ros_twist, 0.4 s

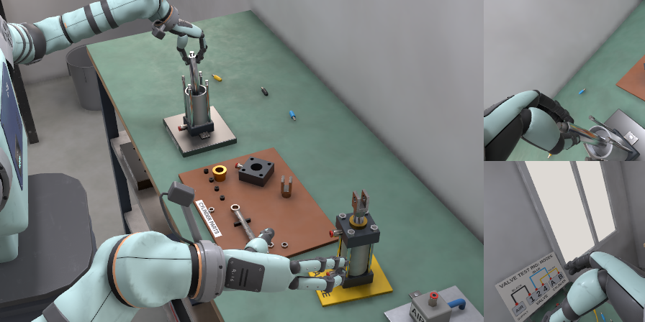R 411 -417 491, 72 57 -39, 63 -77 4, 81, tips 13 -10 103, 18 89 104, 3 90 105. L 445 515 226, 0 0 -100, -99 -15 0, 12, tips 13 -25 104, 19 -50 105, 4 -50 105. Base. Camera 219 -938 1066, 18 76 -62, 97 -25 -3

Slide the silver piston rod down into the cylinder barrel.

right_twist: {linear: {x: 0.000, y: 0.000, z: 0.000}, angular: {x: 0.00, y: 0.00, z: 0.00}}
right_gripper: {position: 0.081}
right_thumb: {thumb_x: 0.000, thumb_y: 0.000, thumb_z: 0.000}
right_index: {index_x: 0.000, index_y: 0.000, index_z: 0.000}
right_middle: {middle_x: 0.000, middle_y: 0.000, middle_z: 0.000}
left_twist: {linear: {x: 0.000, y: -0.002, z: -0.083}, angular: {x: -0.02, y: -0.02, z: 0.00}}
left_gripper: {position: 0.000}
left_thumb: {thumb_x: 0.000, thumb_y: 0.000, thumb_z: 0.000}
left_index: {index_x: 0.000, index_y: 0.000, index_z: 0.000}
left_middle: {middle_x: 0.000, middle_y: 0.000, middle_z: 0.000}
cmd_vel: {linear: {x: 0.000, y: 0.000}, angular: {z: 0.000}}
